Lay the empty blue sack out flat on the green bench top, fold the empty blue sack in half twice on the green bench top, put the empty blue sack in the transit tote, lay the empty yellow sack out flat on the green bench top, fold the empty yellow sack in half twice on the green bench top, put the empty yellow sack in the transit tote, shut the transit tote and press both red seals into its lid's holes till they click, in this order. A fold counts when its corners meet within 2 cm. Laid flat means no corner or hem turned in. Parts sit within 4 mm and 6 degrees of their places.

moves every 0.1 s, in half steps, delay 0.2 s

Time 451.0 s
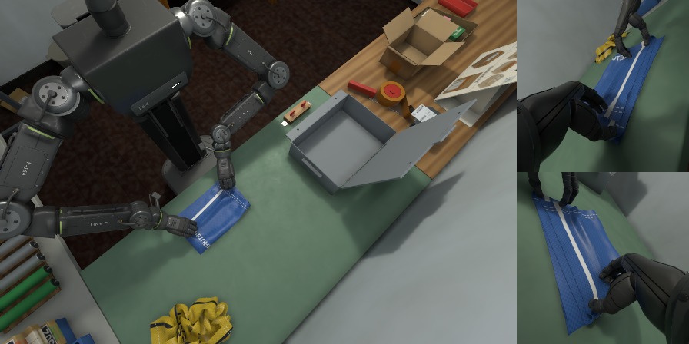C570 R428735283504600500598496480039t512514605i518566605m503566605r489566602l477568592e344648277 L462733325503596473488527595033t513485605i517440605m503440605r489438602l477437592e510680412

R494476497 L506476508
R496450499499502499500t498494499i500499500r500498500l500498500 L509450506501498499500t496506500
R501432501499510499500t504514499i500495499m500497499r500495500l500494500e486466500 L516434501504490501500t501496500
R507432504500520500500t507529497i500489498m500494499 L525436500510480504500t503493500
R511444505500532503500t507537491i500484496m500492498 L537448497517470505500t504493500
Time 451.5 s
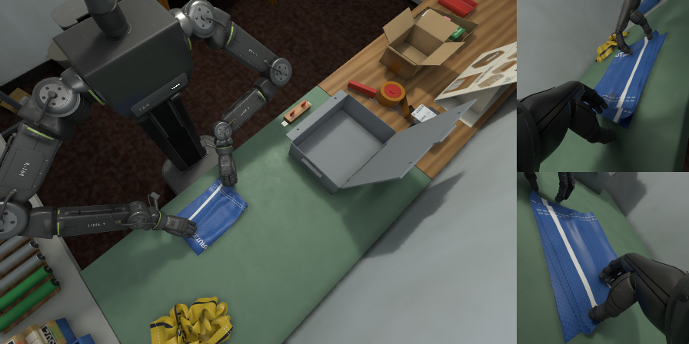C570 R427732282504600500598496479050t506503604i518566605m503566605r489566602l477568592e343646277 L464731327503596473488527596038t509490605i517440605m503440605r489438602l477437592e512678414

R516456504501538504500t502497501i500505501m500502501r500504500l500505500 L545458494523464508500e514478466
R518462504501542504500 L549464489526462508500
R516466504501542504500 L549468489526462508500
R511474505501532501500 L534478494519472507500
Rt500497500 L518486498
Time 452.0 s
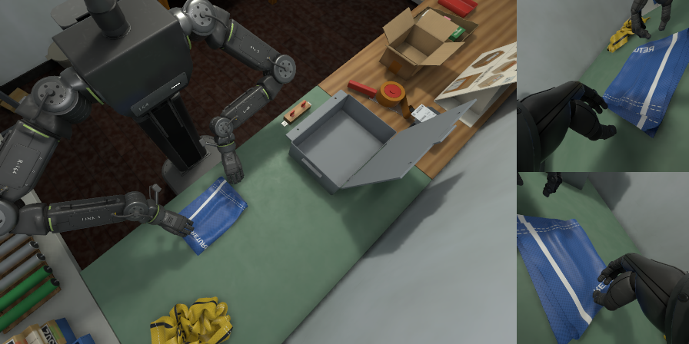C570 R430721283502600500592498461028t513522604i518561605m503563605r489564602l477566592e342643277 L471721326503599485470516594031t512483605i517440605m503440605r489438602l477437592e515673410

R501494504
L501498501501498499500
hold
hold
hold
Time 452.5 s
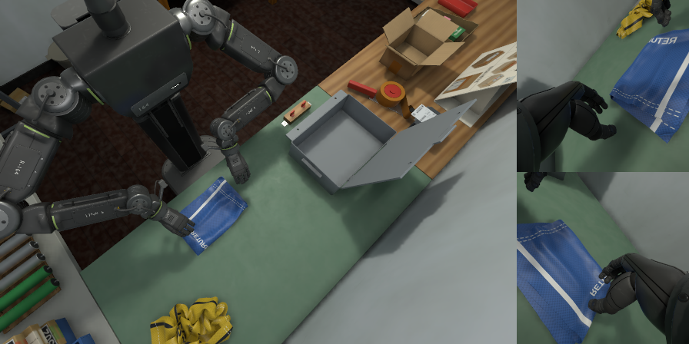C570 R431718283501600500585499448039t512513605i518566605m503565605r489566602l477568592e344644276 L475718326502600493458507590031t512483605i517440605m503440605r489438602l477437592e516672407

hold
hold
R501500501
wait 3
R500498503
hold
hold
R504490504499512501500 L513490498506488503500e508482483
R510480504500524503500 L525482494513478507500e534422441
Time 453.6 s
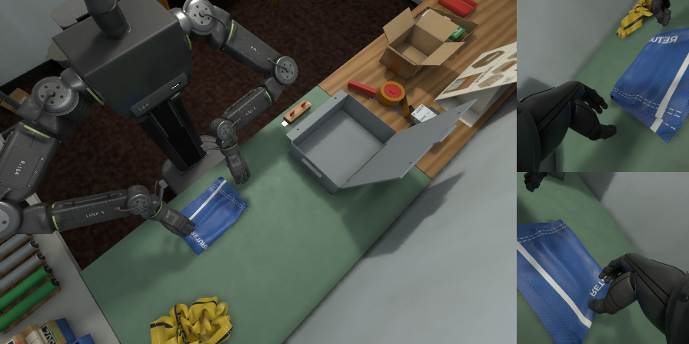C570 R431718283501600500586499448039t512513605i518566605m503565605r489566602l477568592e344644276 L475718326502600493458507590031t512483605i517440605m503440605r489438602l477437592e516672406

R510480504500526503500 L530480495514476505500e541402434
L524486498e533418448
hold
hold
R499496504
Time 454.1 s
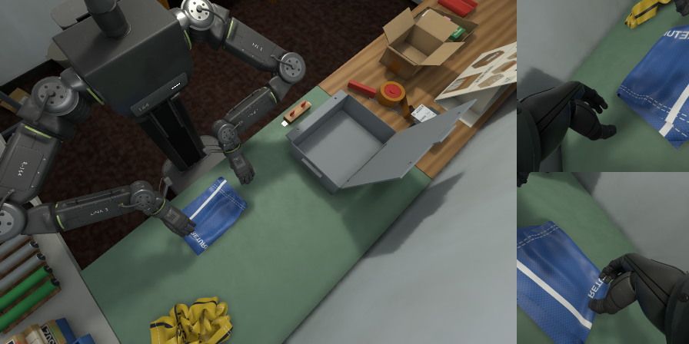C570 R433716283500600500579500438039t512513605i518566605m503565605r489566602l477568592e347644275 L479716325500600500448500585031t512483605i517440605m503440605r489438602l477437592e520661399

hold
R497504506497500497500t500505500i500495500m500495500r500496500l500496500 L489504497496502499500
R489518514493496490500t501507499i500496499m500498499r500495500l500495500 L462518491489512495500
R479534524487494482500t500501500i500499500m500499500r500499500l500499500 L433532483480520492500
R472542532484492476500t500504500i500498500m500498500r500498500l500498500 L413540480476526488500
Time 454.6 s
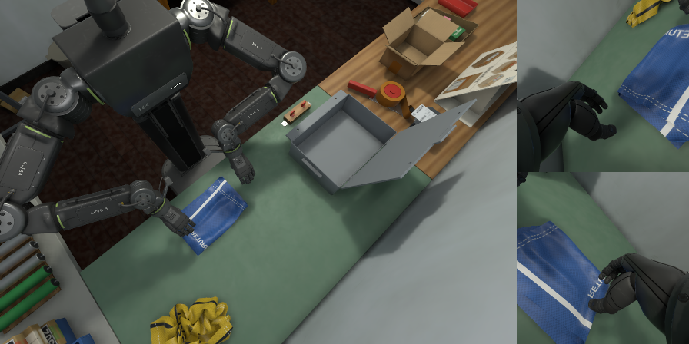C570 R433716283500600500579500438038t512514605i518565605m503564605r489565602l477567592e347645275 L479716325500600500448500585031t512483605i517440605m503440605r489438602l477437592e521659397

R471546536483490475500t501513497i500492499m500495499 L405544478471528486500e457554464
R471548536483490475500t500501500i500499500m501500500 L403546476470530488500e453554463
R474548533484490476500i500501500m501500500 L412548479472528489500e456550468
R481550526488492480500i500503501m500501501 L433548486480522492500
R489548520 L457546492486514495500
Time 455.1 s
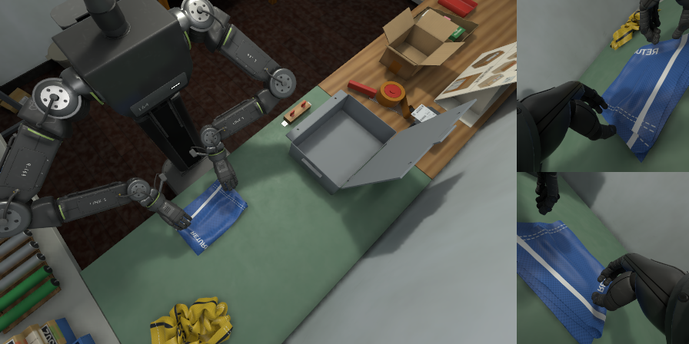C570 R429723288514598490580483443021t513525603i518557605m503560605r489561602l477563592e342650279 L464723320507599484462517591030t512483605i517440605m503440605r489438602l477437592e514668391

R495548511 L480546498
R499542507t500499500e514522503 L493542502
R500530503499500499500e516514498 L499530501
R500518503 L501516504
L507510510
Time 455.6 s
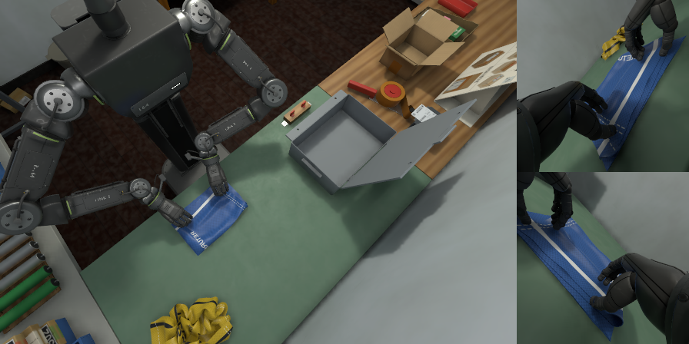C570 R426734291523596485580473447029t512519604i518561606m503561606r489561602l477563592e341656282 L455733318508596474472527592030t512483605i517440605m503440605r489438602l477437592e508675389

L516508512
Rt501495502 L521506515
Rt501493502 L524506518t499505501
L524506521t498507501e516490521
Rt501490502 L523504522t496508501e514488520
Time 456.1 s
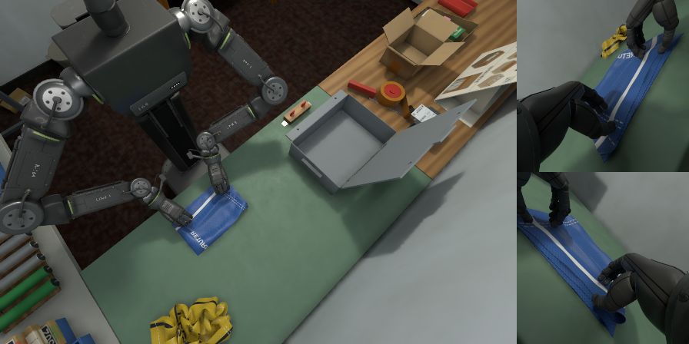C570 R426734292523596485580472447025t512523603i518560606m503561606r490561602l477563592e342657281 L457734320508596474473527592025t515477604i517440605m503440605r489438602l477437592e508676391

R501508499 L523504522t495510501
R501506499t501489502 L519502518t494511501
R501502499t501488502 L514496511t493512501
R500494500t500487502 L510484507t493513501
R500482500t500487502 L507464504t493512501
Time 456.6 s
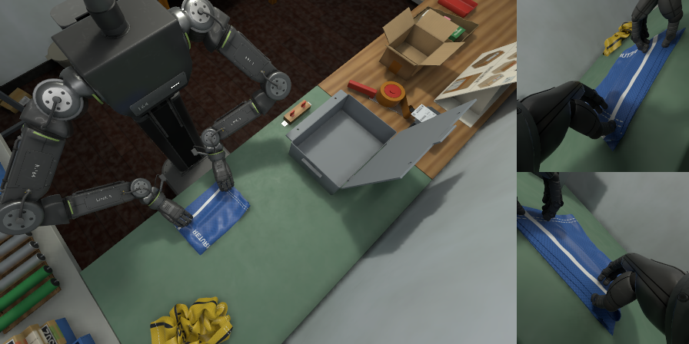C570 R426734292523596485580472447025t513522604i518560606m503561606r490561602l477563592e342656281 L460734323508596473473528592025t516478604i517440605m503440605r489438602l477437592e511674395

R497468497500502503500t500487501 L511448505503496500500
R494454489506504508500t499490500 L521440510510488504500t500501500e523466500
R491444480512506517500t499499500 L537442513520480508500t503494500e527460501
R487440473516508524500t499507499 L550448517527474512500t504493500e530454504
R485440469519510527500t500509499 L560454522530470515500e530452507
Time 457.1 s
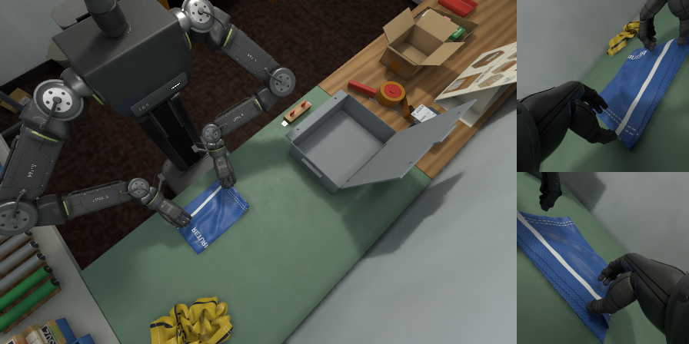C570 R426731291522597486580474446038t513509606i518560606m503561606r490561602l477563592e340654281 L463728324508597475471526592037t509489605i517440605m503440605r489438602l477437592e514671396

R484440468519510529500t500507499 L564458523531468514500e534434497
R487446473519510527500 L560462522529470514500e532426490
R491462483 L541472515520478508500t500499500e524440487
hold
hold
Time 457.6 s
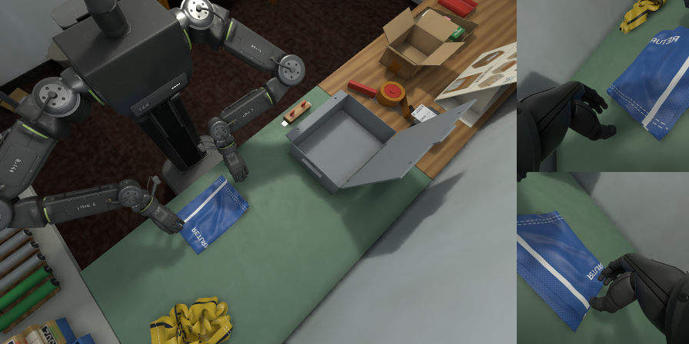C570 R423719285504600497579495439030t513517605i518560606m503561606r490561602l477563592e337644279 L473719328502600495452505587031t512483605i517440605m503440605r489438602l477437592e520660396

hold
hold
R489528514497512497500t500501500i500498500m500498500r500499500l500499500 L469506481t500501500i500499500m500498500r500499500l500499500e489474439
R479556524494522494500t500503499i500497499r500498500l500498500 L441512463t500507500i500493500m500493500r500494500l500493500e473454387
R474574530493528493500t500509498i500494499m500497499 L426514453t500509500i500491500m500491500r500492500l500492500e458448365
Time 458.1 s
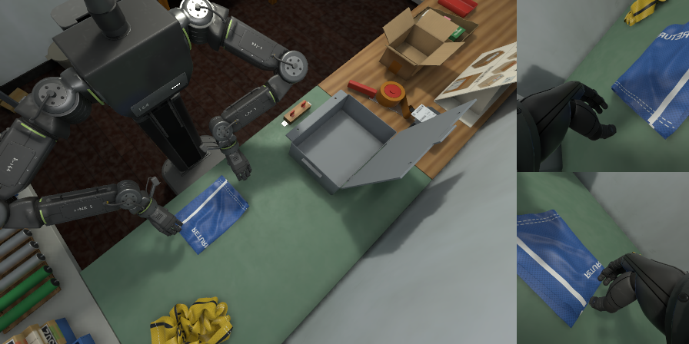C570 R422717284500600500578500438030t513518604i518560606m503561606r490561602l477563592e337642279 L476717329500600500447500585030t512482605i517440605m503440605r489438602l477437592e522656395

R475576529494528492500t500501500i500499500m500499500 L431512456l500493500e455454382
R482564522496520493500t500505499i500497499m500498499 L453506471e463468420
R492552517t500497501i500503500m500501500 L474504486e477478452
R497542509 Le491482478
R500538506i500503501 L496500501
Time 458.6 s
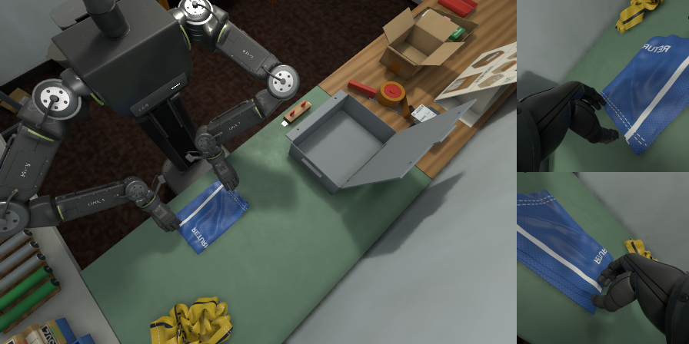C570 R418730288504600496567494426021t513523603i517556605m503558605r490559602l477561592e340650280 L464719321501600500447500585048t512491605i517431605m503431605r489431602l477428592e515648375

R500526503
hold
R499508501
hold
Rt500498501
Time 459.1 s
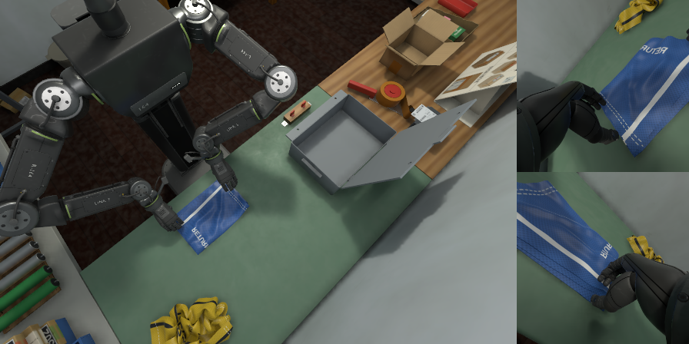C570 R418735289505600495566493425025t512521604i517559605m503559605r490559602l477561592e342654280 L463719321500600500447500585048t512491605i517431605m503431605r489431602l477428592e513646372

Ri500499500
R499508501t500503501i500494500m500496501r500496500l500495500
R496508504497500500500
R494508506496500499500t500504500i500494500m500495500r500496500l500495500
R494508506t501505500m500495500r500496500l500496500
R494508506496500496500t501506499i500495499m500497499r500493500l500493500
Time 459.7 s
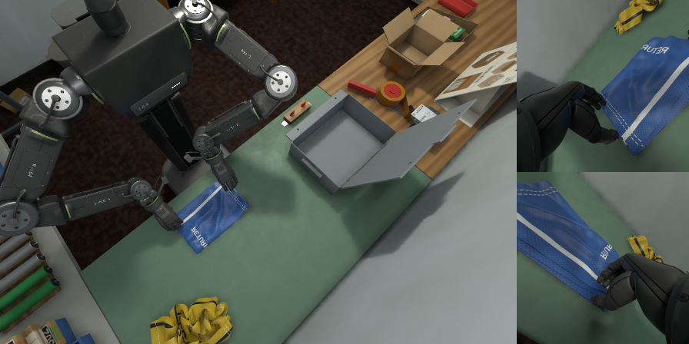C570 R418735289505600495566493425020t512523605i517555606m503556606r490556602l477557592e342654280 L463719321500600500447500585048t512491605i517431605m503431605r489431602l477428592e513646372

R493508504t502516495i500490497m500495498r500493500
R492508506497500497500t503525489i499484494m500492496r500494500l500495500
Rt503521492i499488496m500493498
R496506504499500499500t502513495i500491497m500495499l500498500
Rt501508497i500492497m500498500r500499500
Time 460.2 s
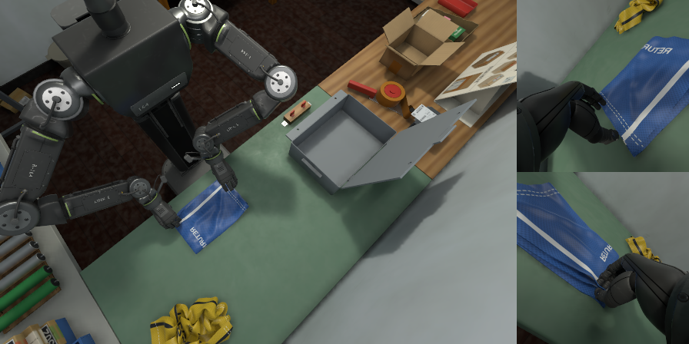C570 R417736290507600493566490426001t513535601i517549604m503550603r489548602l477549592e341654281 L463719320500600500447500585048t512491605i517431605m503431605r489431602l477428592e513646372

R497494503t501505499i500492498r500498500l500498500
R499474504t500501500i500494498m500499500
R506454500500496503500t500499501i500495499r500498500l500498500
R518436495503488506500t500497501i500496499
R532428487507480510500t500497501i500498500m500500501r500499500
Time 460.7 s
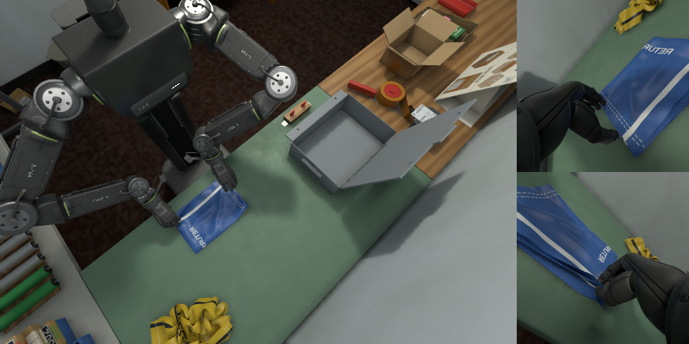C570 R417734290507599493566490426000t513536602i517548605m503549604r490545602l477547592e340654281 L463719320500600500447500585048t512491605i517431605m503431605r489431602l477428592e513646372

R549426481512470514500t500497501r500499500l500499500
R549438481513472512500t500497501i500501500
R535458487509480508500i500501500
R518478495t500498501r500499500l500499500
hold
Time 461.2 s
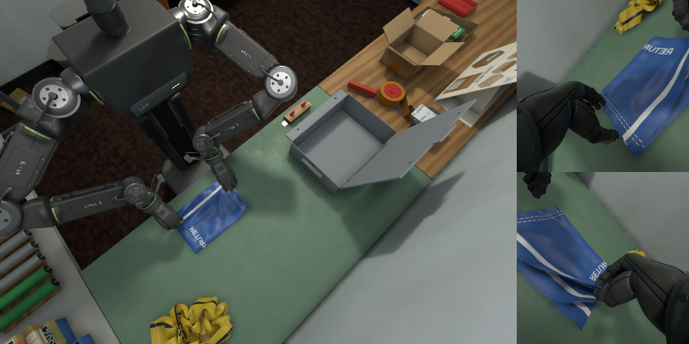C570 R423722287501600498576498434003t513532603i517546605m503549605r489544602l477545592e340647279 L463719320500600500447500585048t512491605i517431605m503431605r489431602l477428592e513646372

R500496503500498500500t500496501i500505501m500503500r500509500l500505500
Rr500509500l500506500
Rr500507500l500505500
Rt500499500r500503500l500505500
B499499500
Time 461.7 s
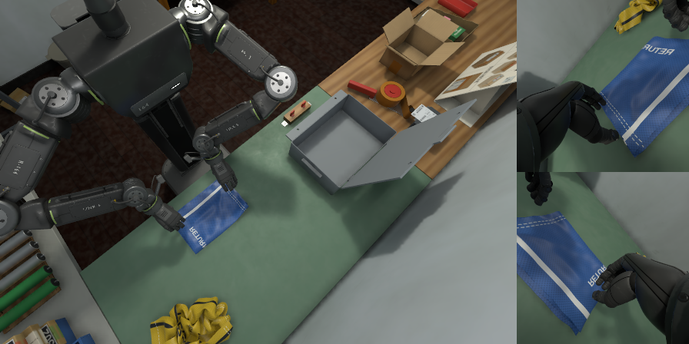C570 R425719286500600500579500438011t513527605i517551605m503551605r489551602l477549592e341645278 L463719320500600500447500585048t512491605i517431605m503431605r489431602l477428592e513646372

B494494500
B484485500
B473476500
B463468500
B457462500
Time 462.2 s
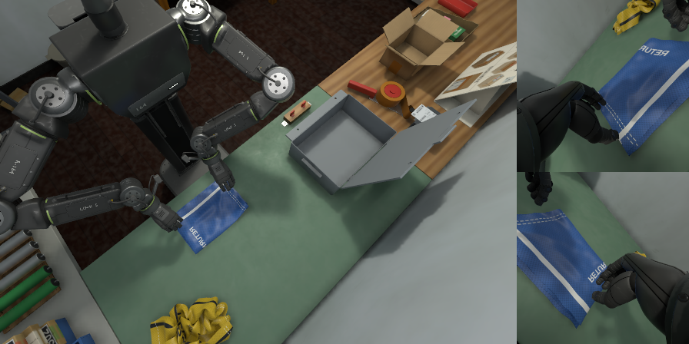C570 R421720287499600500579501438012t513527604i517552606m503552605r489552602l477553592e337645278 L459720321500600500447500585048t512491605i517431605m503431605r489431602l477428592e510646372

B454459500
B455459500
B459463500
B466470500
L506500503 B476479500
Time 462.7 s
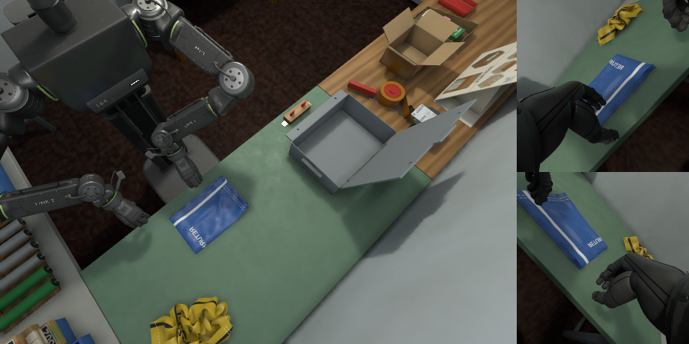C570 R389719290500600500579500438012t513527604i517552606m503552605r489552602l477553592e309645282 L428719324501600500447500585048t512491605i517431605m503431605r489431602l477428592e481646375

B487489500
hold
hold
hold
hold
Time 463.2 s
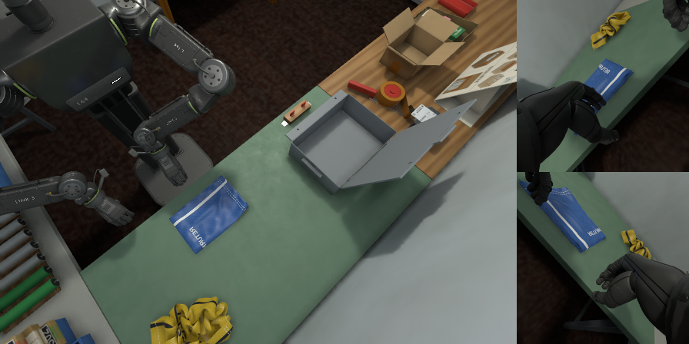C570 R379719292500600500579500438012t513527604i517552606m503552605r489552602l477553592e295645283 L417719326500600500447500585048t512491605i517431605m503431605r489431602l477428592e467646377

hold
hold
hold
hold
R537498508499500499500t500496500i500504500m500504500r500504500l500504500 L534500505499500499500t500498500i500501500r500501500l500502500e514480514
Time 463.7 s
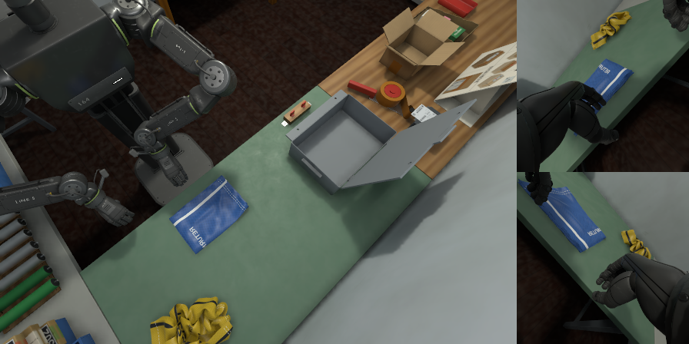C570 R378719292500600500579500438012t513527604i517552606m503552605r489552602l477553592e295645284 L417719326500600500447500585048t512491605i517431605m503431605r489431602l477428592e467646377

R571498513496500496500t500491500i500509500m500509500r500509500l500508500 L565498507496500499500t501493499i500503500m500502500e530466535
R604498517494500494500t500486500i500514500m500513500r500514500l500511500 L594498510493500496500t500498500i500502500l500501500
R616498518494500494500t500487500i500512500m500512500r500512500l500511500 L606498511493500496500t500495500i500503500
R619498520496500493500r500508500l500508500 L609498511493500496500t500502500i500499500
R618496519496500493500l500506500 L608498509493500496500i500499500e538474573
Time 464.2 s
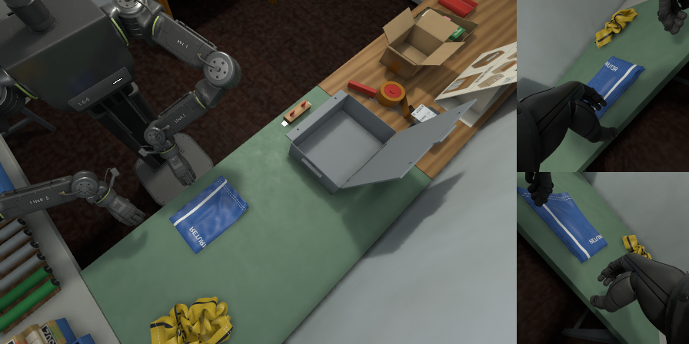C570 R389720293502600499579498438032t513517605i517562606m503562605r489563602l477562592e303648281 L427719326501600498447503585042t513487604i517433605m503432605r489431602l477430592e471642381

R615496519494500492500 L606498508493500496500i500499500e532476570
R611496518 L601498508493500496500e528486572
R581498514494500494500 L574500507
L543500505
hold
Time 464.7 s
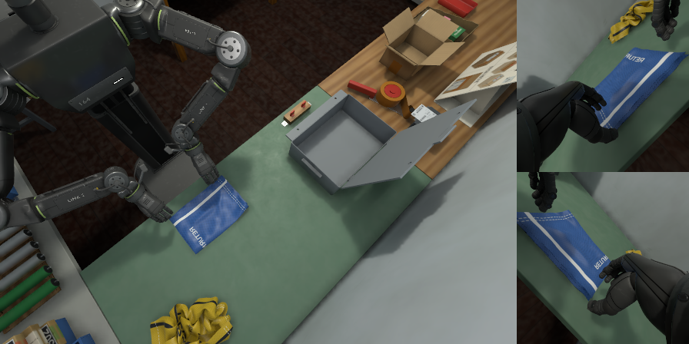C570 R413719296505600496578493438043t513511604i517567606m503567605r489568602l477570592e325655279 L448719327504600493447508585044t513489604i517432605m503432605r489431602l477430592e479638395

R501498501 L501498501
hold
hold
R522532477504500504500e521500501 L521530478506500503500
R540564455509500508500 L540562455509500506500
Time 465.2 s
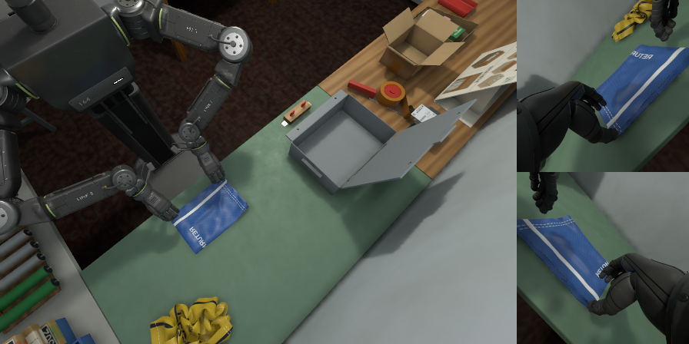C570 R416719296507600494578491438043t513511604i517567606m503567605r489568602l477570592e330657279 L452719327504600493447509585044t513489604i517432605m503432605r489431602l477430592e480638399

R547582448510500510500 L546580447510500507500
R536580457509500508500 L536578457509500506500
R512562484 L514560483
R492542509 L492542509e491526492
R471524533 L471524533e497518503
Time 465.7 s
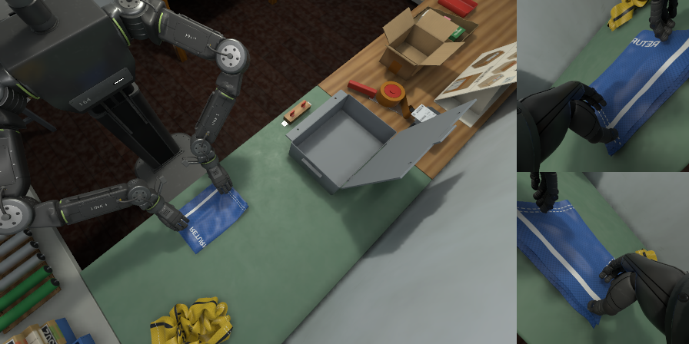C570 R423732289501600499579499438044t513511604i517567606m503567605r489568602l477570592e336659281 L458731320501600498447502585044t513489604i517432605m503432605r489431602l477430592e477642394

R460510545 L458512546
R451506553e476510502 L451506553
R449506553 L449506556e506524534
R449506556 L450504557t500502500e504534540
R449502556t500497501 L452502556
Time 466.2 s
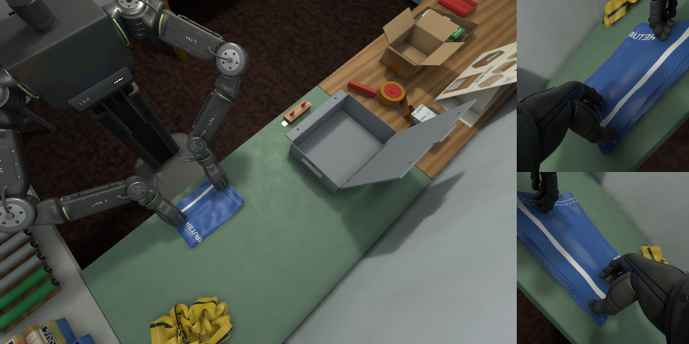C570 R417735295501600500579499438042t512513604i517567606m503568605r489568602l477570592e334662282 L452735326501600498447502585042t512487604i517432605m503432605r489431602l477430592e477646394

R451490550496500496500t500496501 L456490552496500499500t500504501
R458476543491500489500t501495501 L460476545490500493500
R465466536484500479500 L467466537479500488500
R468462533478502471500t500500499 L470462534469500481500t501500500
R467472535472502465500t500501499 L470472534461500477500t500499500e490558557
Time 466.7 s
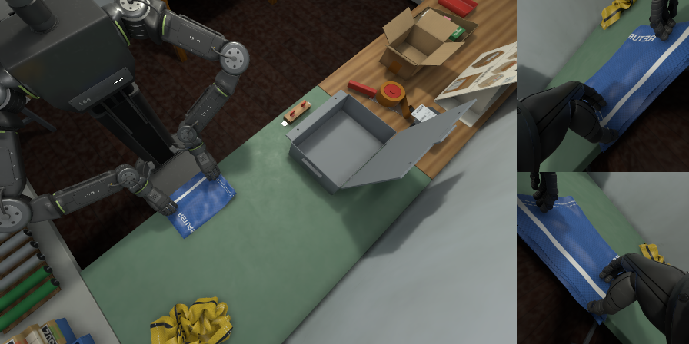C570 R409733305504600497579495438045t513510605i517567606m503568605r489568602l477570592e328664283 L444733336503600496447505585045t512490605i517432605m503432605r489431602l477430592e478651401

R467482535470502460500 L467482537457500472500e479580568
R465492536468500458500t500501500e454548536 L465494539457500472500t500499500e466598581
R465500536468500458500e446560548 L467502540456500471500e451604594
R465510536468500458500e439568561 L468510539454500473500e440604600
R465520536468500458500e438570570 L468520539454500473500e430598596
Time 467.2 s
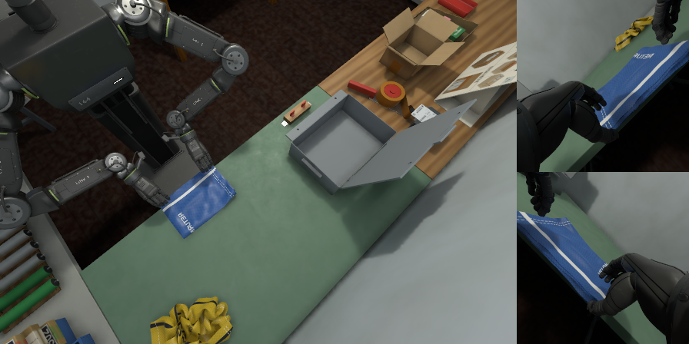C570 R403729311527594478573465442044t513511604i517567606m503568605r489568602l477570592e320670286 L438729342518594471451535580045t513490605i517432605m503433605r489431602l477430592e475662412

R467530535468500458500e442568577 L470530537456500471500e425588583
R468540533468500458500e451566583 L471542536456500471500e419580569
R469546532468500458500e461564587 L472548534454500470500e413576561
R471548530470500460500e470558585 L474548533457500472500e412568551
R478536526478500471500e481542563 L478536526469500481500e431548537
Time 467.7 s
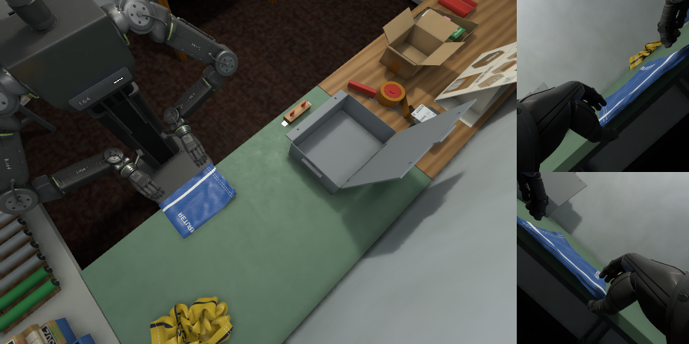C570 R398733316551576460559435453044t513511604i517567606m503568605r489568602l477570592e309683300 L433733348534576445460565565044t513489605i517432605m503433605r489431602l477430592e463680430

L486520517483500489500
R493508507
R497504503499500499500
hold
hold
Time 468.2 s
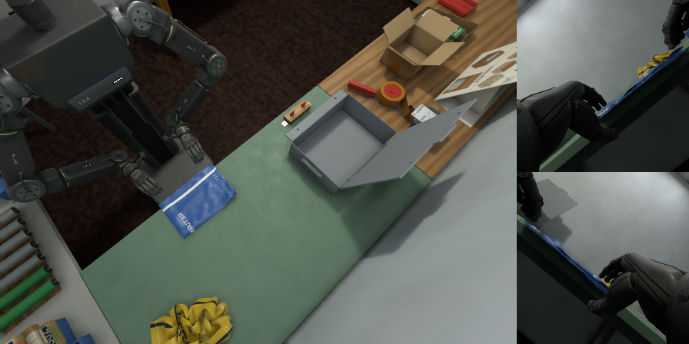C570 R395738320562562451548421461044t513511604i517567606m503568605r489568602l477570592e305690311 L430738351541562433467579552044t513489605i517432605m503433605r489431602l477430592e451689437

R499498501 L499500501
R514498486501500501500e499500501 L512500484501500501500e499500501
R539498457503500506500e499502504 L539498457506500503500e496502504
R558498437504500507500e503504503 L558498437507500504500e493504504
R560498432506500508500 L561498434509500506500e493504502
R550502443 L553504445e493506496
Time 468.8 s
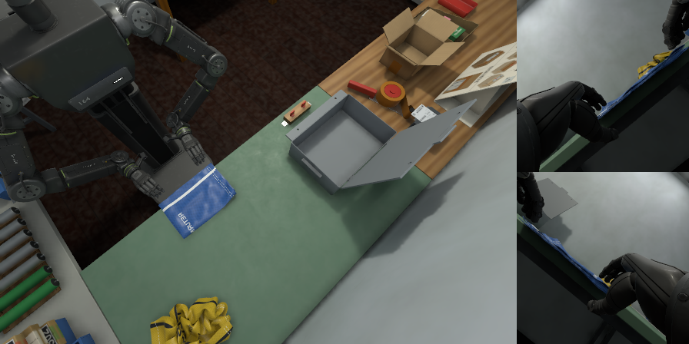C570 R397738318561562452549422461044t513511604i517567606m503568605r489568602l477570592e305691311 L432738349541562434467578553044t513489605i517432605m503433605r489431602l477430592e451689437

R537510458504500504500 L539510460504500504500
R522516474503500503500 L522516477
R507518493 L507518493
R493514507 L493514507
R483510517 L485508519
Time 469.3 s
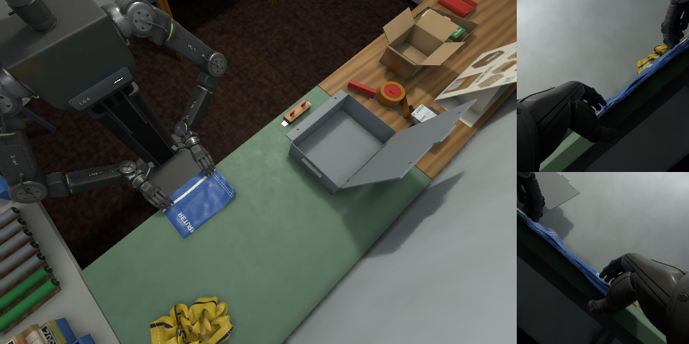C570 R407740307559566454552425459044t513511604i517567606m503568605r489568602l477570592e308691310 L442740338539566436465575556044t513489605i517432605m503433605r489431602l477430592e450691436

R482504519 L482504519
L486504514
R494502509m501498500 Li500502500
Ri500497500 Li500503500m500503500r501501500
Ri500496499m501497500
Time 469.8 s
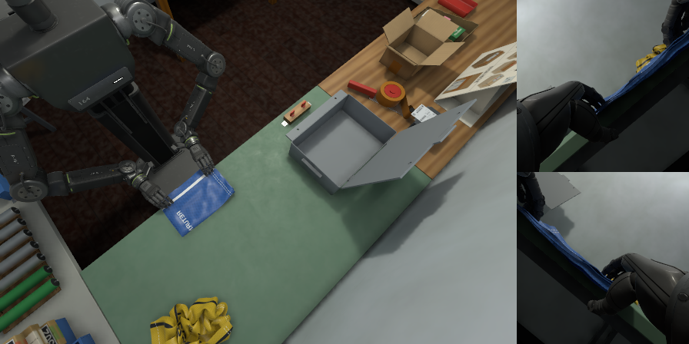C570 R405741309559567454552425458046t513511604i517570606m503569605r489568602l477570592e308692312 L440741340539566436465575556046t513489605i517431605m503430605r489431602l477430592e449691437

Li500504500m501504500r501502500
Ri501495499m500496500 Li500505500m501505500
Lr500502500
Rt500502500i500496500r500498500 Lt500499500i500503500r500502500
R500500500t500507500i500492501m500492500r500493500l500494500 L500500500503500500500t500493500i500507500m500501500r500507500l500506500
R501498499501500501500t500512500i500487501m500488500r500488500l500489500 L501498499t500489500i500512500r500512500l500511500
R503496497503500503500t500511500i500488500m500493500r500489500 L503496497504500501500t500488500r500512500l500510500
R503498497t500503499i500497499m500497499r500496500l500496500 L503496497t500498499i500502499m500503499r500501499l500502500
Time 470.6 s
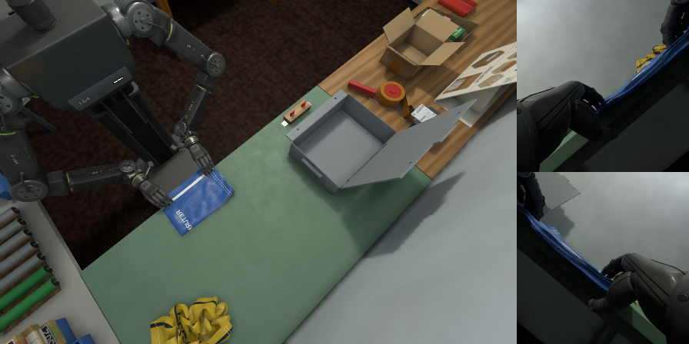C570 R405741309559566454552425459043t513513604i518568605m504568606r489566602l477569592e308692312 L440741340539566436465575556045t513488605i518431606m504431606r490432602l477431592e448691437

R503500497t500499500i499496499m500498499 L504498499503500503500t500494498i500505498m500507499r500503499l500501500
R503498497501500504500t499500500r500498499l500498500 L504498499503500503500t500498500i500503499m500504500r500502499l500503500
R501496496t500504499i500494499m500497499 L503494497i499500500m500507500r500501500
R501494496501500504500t501509498i500492499m500496499 L503494497503500503500t500503500i500500501l500499500
R501494496t501511497i500492498m500496499 L503494497t500497499i500503500m500502500r500501500l500498500
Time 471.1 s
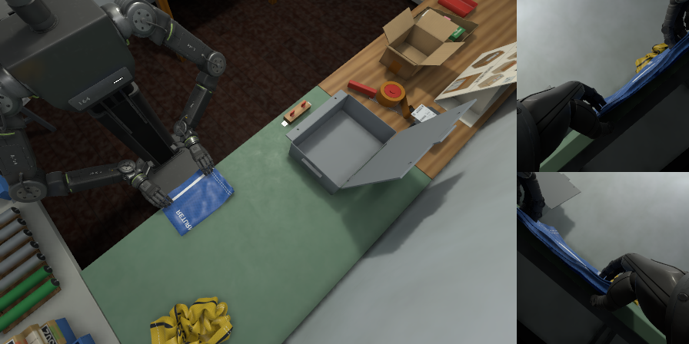C570 R405740308558568454553426458029t513521604i518563605m504563605r489560602l477559592e307691311 L441740340539568437464574558028t513477604i518436605m504436605r490437602l477441592e449691437

R503494497503500503500i499493499 L503494497t500499500m500503500r500504500l500501500
Rt500505499i500494499m500498500r500499500l500499500 L501494499501500501500i500506500m500505500r500505500
Li500505500r500505500
Rt500502500i500495499m500498500l500498500 Li500505500m500505500r500505500
Rt500502500i500495499m500498500r500499500l500498500 Lt500499500i500501500m500501500r500505500l500502500
